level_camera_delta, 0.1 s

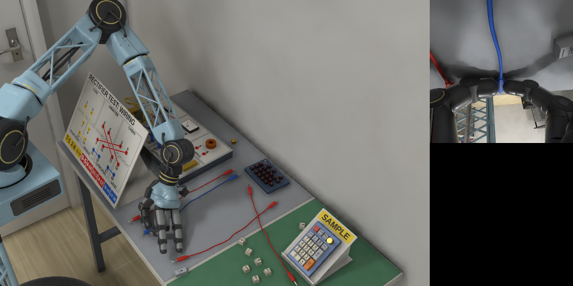R -197 1352 1136, -33 86 -39, 59 -13 -80, 5, tips 0 -16 155, 30 122 160, 0 12 159, -30 122 160. Base. Camera 1358, 0 65 76, 100 -1 0

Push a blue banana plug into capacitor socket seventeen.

R501503498499500500495t500516491i500492506m500473479r500492506 B500500500
